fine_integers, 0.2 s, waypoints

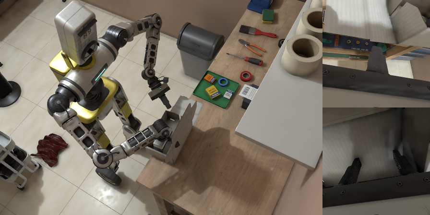R 447 -44 15, 0 0 -100, 9 -100 0, 71. L 341 172 -2, 76 -33 -56, -20 -94 28, 0. Base. Camera 901 -566 1560, -33 39 -86, 85 52 -9
44663,-4415,1485,31361,1415,20,7118,34104,17191,-156,25054,-882,12383,0,0,0,0

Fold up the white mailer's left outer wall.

44710,-4514,640,31212,1366,7,7168,35309,17135,-2055,25042,-956,12352,0,11,0,-1
